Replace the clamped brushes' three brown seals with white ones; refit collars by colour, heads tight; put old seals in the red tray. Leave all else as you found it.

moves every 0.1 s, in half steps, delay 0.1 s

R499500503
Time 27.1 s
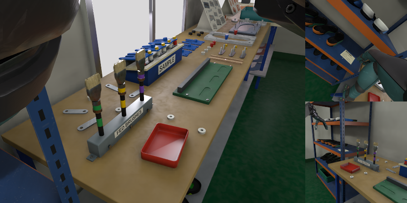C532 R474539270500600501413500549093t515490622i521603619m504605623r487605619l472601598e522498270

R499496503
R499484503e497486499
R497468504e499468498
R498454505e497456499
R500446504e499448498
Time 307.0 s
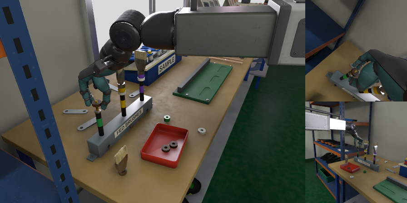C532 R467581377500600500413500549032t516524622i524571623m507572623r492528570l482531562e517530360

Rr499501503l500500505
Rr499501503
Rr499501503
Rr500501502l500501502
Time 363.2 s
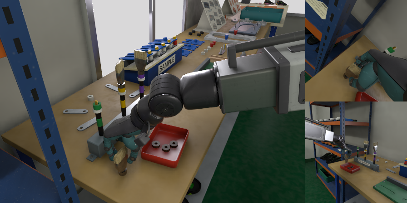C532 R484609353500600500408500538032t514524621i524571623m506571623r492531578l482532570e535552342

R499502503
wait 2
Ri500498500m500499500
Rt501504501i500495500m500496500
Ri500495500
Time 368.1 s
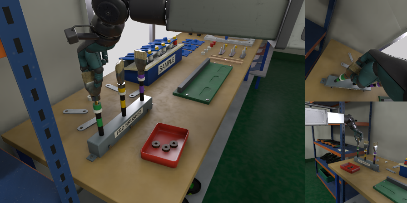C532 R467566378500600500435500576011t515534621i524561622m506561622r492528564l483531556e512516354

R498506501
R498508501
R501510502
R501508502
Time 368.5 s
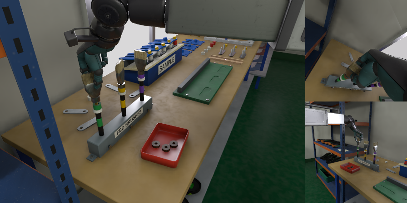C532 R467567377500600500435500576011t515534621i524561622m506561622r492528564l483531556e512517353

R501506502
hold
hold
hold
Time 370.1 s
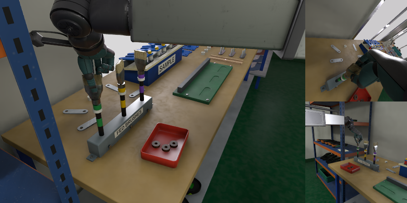C532 R467568377499600500497500600011t514534621i524560622m506560622r492528564l483531556e498519346

hold
Rt501512496i499496499m500493497
Rt500504499i500499500m500498499r500500499
Rt500499500i500501500m500501500r500500499
Rr499500500
Ri500501500m500501500r499500500
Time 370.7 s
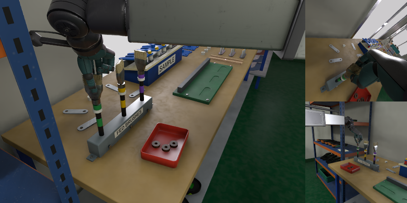C532 R467568377500600500499500600014t514532622i524561622m507561622r492528564l483531556e496519346

Rt500500499i500501500m500501500r500500499
Rt500498500i500503500m500503500r500500499
R499500503t500492500i500508501m500507501r500500503l500500502
Rt501488500i500512501m500511501l500500508
Rt501488500i500514500m500513500r500502508l500500510
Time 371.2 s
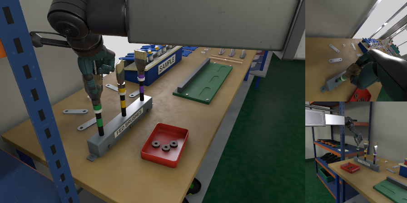C532 R467569377500600500499500600025t514527622i524567623m507567623r492528566l483531557e496519346

Rt501489500i500514500m500512500r500501506l500501510
Ri500509500m500508500
Ri500504500r499501503l500501505
Rt500499500i500499500r499501503l500501502
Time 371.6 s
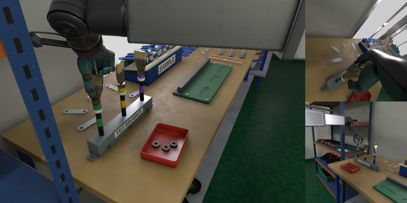C532 R467569377500600500499500600050t515515622i524581623m507579623r492529574l482532567e496519346

R501500502500496500500i500499500l500501502
R501500502500470500500r500501502l500501502
R497498504500448500500r500501501
R478490514500460500500
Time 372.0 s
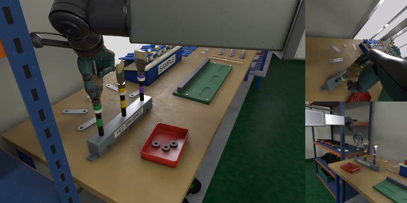C532 R467569377500600500491500600051t515514622i524581623m507581623r491530577l482532569e498519346

R455482522500482500500
R449486535498490501500
R462496543498486501500
R482500551500484500500
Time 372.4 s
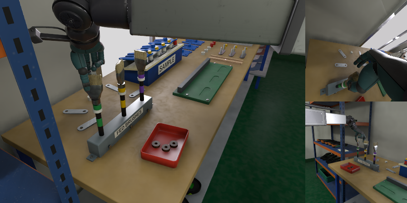C532 R460566381500600500471500596052t515514622i524581623m507581623r491531578l482533570e496517351

R498500551500484500500
R516502541501484502500
R529500528501482502500
R540500506500482500500t498501500
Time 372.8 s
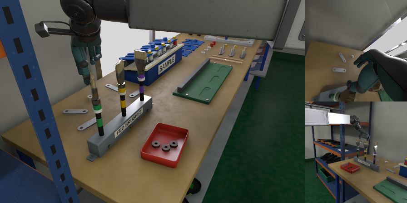C532 R460566391500600500459500591052t517514622i524581623m507581623r491531578l482533570e500517361

R542500486500482500500t497500500
R536500466500482500500
R525500454500482500500t497498500
R504500450500484500500
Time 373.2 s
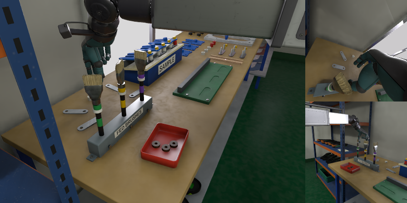C532 R467566387501600500447500585050t514516622i524581623m507581623r491531578l482533570e510517358

R487500452498484501500t500497500
R467502465498482501500
R455502481500482500500t503497501
R448500501500484500500
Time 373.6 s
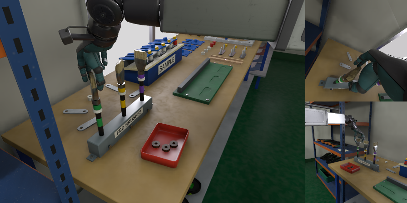C532 R463566378500600500437500578053t512513622i524581623m507581623r491531578l482533570e507517354

R451500518498484501500t504500501
R460500536498484501500t504502500
R474502544500482500500
R494500547501482502500t501504499
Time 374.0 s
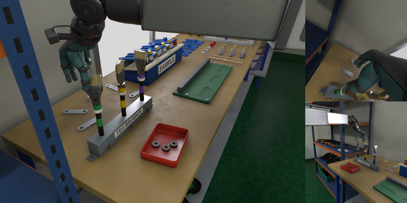C532 R454566382501600500428501570055t517510623i524581623m507581623r491531578l482533570e501517361

R515500540501482502500t499504499
R532500526498484501500t498503499
R543500508500484500500t496502500
R546500488500482500500t496500500
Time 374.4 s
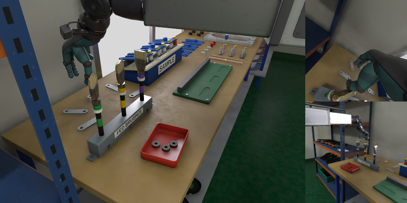C532 R457567388500600500420500560049t518516622i524581623m507581623r491531578l482533570e507517367

R544500472500482500500t497498500
R532500458498482501500t498497500
R513500452500482500500t499496500
R490500453500484500500
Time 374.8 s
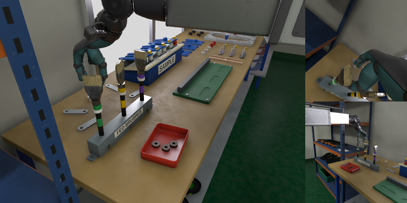C532 R465567383500600500414500551049t513517621i524581623m507581623r491531578l482533570e515517365

R470500462500484500500t502496500
R455502477498482501500
R447502495498482501500t504499500
R449502514498484501500
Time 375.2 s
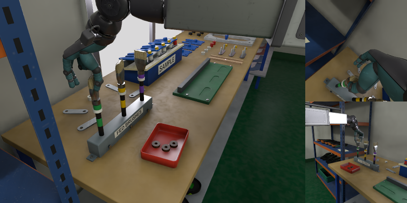C532 R460567375500600501408500540054t513512622i524581623m507581623r491531578l482533570e511517360

R457500526500486500500t502502500
R475500521500490500500t501503500
Rt500504500
Rt499503500
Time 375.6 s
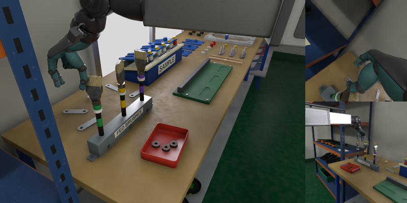C532 R451567378500600500405500530053t517513622i524581623m507581623r491531578l482533570e503517366

R502500504t498501500
Rt498499500
hold
R501500511500496500500
R501500527500490500500
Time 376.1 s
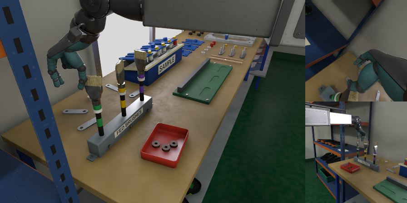C532 R451567378500600500405500530051t516515622i524581623m507581623r491531578l482533570e503517366

R511500537500484500500
R526500536498482501500t497498500
R541500521498482501500
R550500504500482500500t497497500
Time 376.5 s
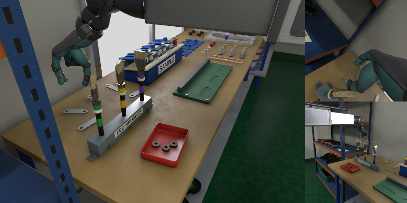C532 R453567383500600500402500521050t516515622i524581623m507581623r491531578l482533570e505517373

R550500484500482500500
R542498468500482500500
R525500459500484500500
R504500452500484500500
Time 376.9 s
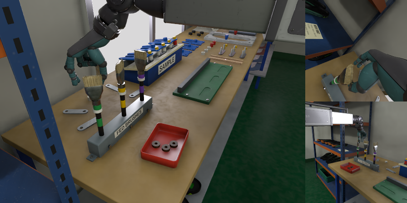C532 R463567381500600500400500508052t512514622i524581623m507581623r491531578l482533570e515517373

R483502457499482498500t502499501
R464500463499482498500t503500501
R452500479498484501500t504501500
R448500497498484501500
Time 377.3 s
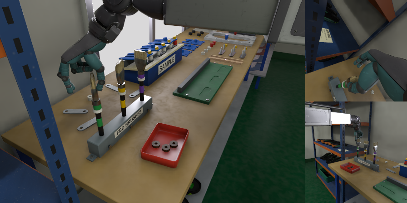C532 R461567371501600501400501496055t513511622i524581623m507581623r491531578l482533570e512517368

R453502514498482501500t502503500
R466502530500482500500t500503500
R487500539500484500500t499503500
R508500544498484501500t498503499
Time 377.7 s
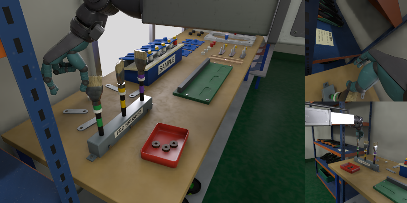C532 R451567373501600500401501483053t518513622i524581623m507581623r491531578l482533570e502517373

R529500536498482501500t497501499
R545500528501482502500
R552500508500482500500t497497500
R552500492500482500500
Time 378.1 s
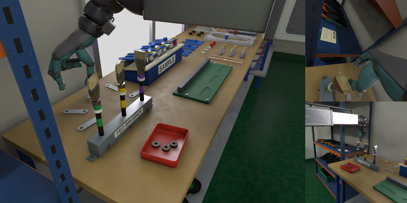C532 R456567379500600500404500471048t515517621i524581623m507581623r491531578l482533570e505517381

R543500474500482500500t499497500
R528500460500484500500t501497500
R514500467499488498500t502497500
R506500490t504499500
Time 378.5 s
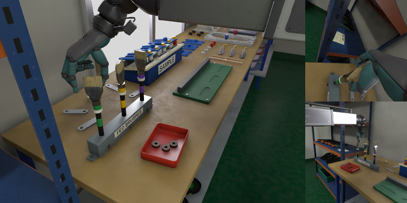C532 R465567374500600501409500458052t512514621i524581623m507581623r491531578l482533570e512517378

R505504513498490501500
R510508526498476501500t505501500
R510510526500458500500t502501500
R504506516500442500500t500501501
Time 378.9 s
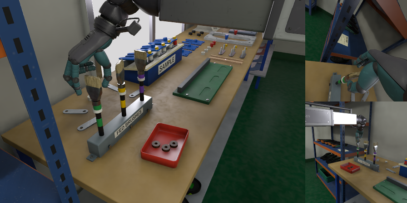C532 R466568376500600500415500447052t516514621i524581623m507581623r491531578l482533570e510519385

R499502507499430498500t499500501
R498498501499426498500
R498498501500442500500t499500500
R499498503500470500500
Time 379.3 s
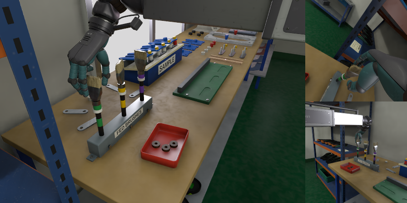C532 R466569377500600500445500417052t516514622i524581623m507581623r491531578l482533570e502519391

hold
hold
hold
hold
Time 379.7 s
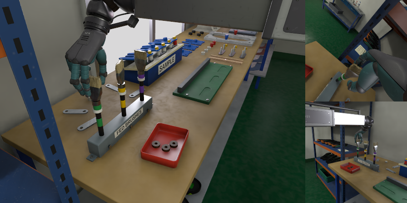C532 R466568377500600500456500410052t515514622i524581623m507581623r491531578l482533570e498519393

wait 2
R499500498t500503500i500497500m500496500
R496500497t500507500i500493500m500493500
Rt500510500i500490500m500490500
Rt500509500i500489500m500489500
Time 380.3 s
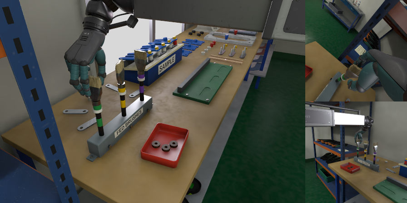C532 R466569377500600500456500410043t515518622i524576623m507576623r491531578l482533570e498519392

Rt500506500i500495500m500495500
Rt500505500i500495500m500495500
Ri500496500
Rt500504500
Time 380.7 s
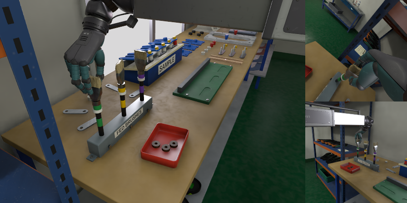C532 R466569377500600500456500410026t515526622i524568623m507567623r491531578l482533570e498519392

Rt500505498i500497499m500497499r500500499l501500500
Rt500501500i500498500m500498500
Rt500503500i500495499m500495500l500500501
Rt500503501i500497500l500500501
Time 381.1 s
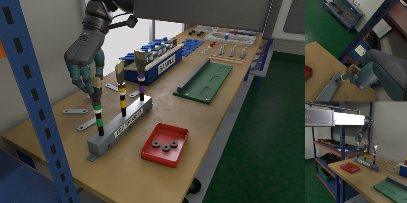C532 R466569377500600500456500410019t515530622i524564623m507564623r491531578l482533570e498519392

Rt500504500i500496499m500495500
Rt500502500i500498500m500499500
Rt499500500
Rt501513495i499497499m499493497r500499498l501500499
Rt503526488i498490497m499486493r500499496l501499496
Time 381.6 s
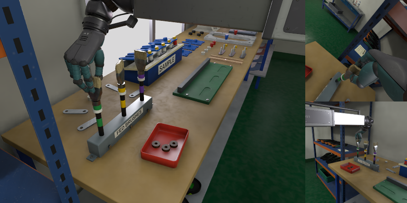C532 R466568377500600500456500410015t515531622i524561622m507561623r491532578l482532570e498519392

Rt505535482i497485495m499481491l502499496
R501500502500506500500t505533483m499482491r500499496l502499496
R501498502500536500500i498485495r500499496l502500496
R502498504500570500500m495482491r500499496l501499496
